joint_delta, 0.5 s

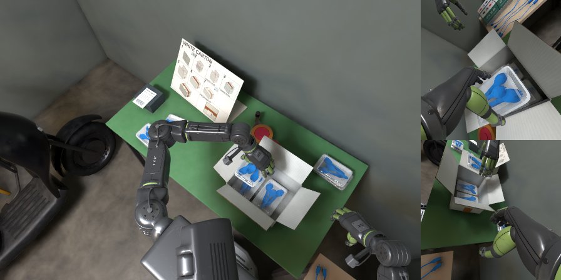R joints 45 68 -28 112 98 -79 -24, 422 -276 268, 0 1 -100, 50 87 1, 71, tips 15 4 124, 21 89 126, 4 90 125, -13 91 122, -28 92 108. L joints 79 42 -74 105 93 -72 -30, 450 97 228, 9 14 -99, -3 99 14, 96, tips 15 15 121, 21 -102 125, 4 -107 124, -13 -100 122, -28 -100 104. Torso joints 452. Base. Camera 47 -91 1311, 32 34 -89, 63 -77 -7

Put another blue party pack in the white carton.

R499500500500500501499501t500500500i500500500m500500500r500500500l500501499 L408475459474418576453494t500496501i500506502m500500500 B500500500
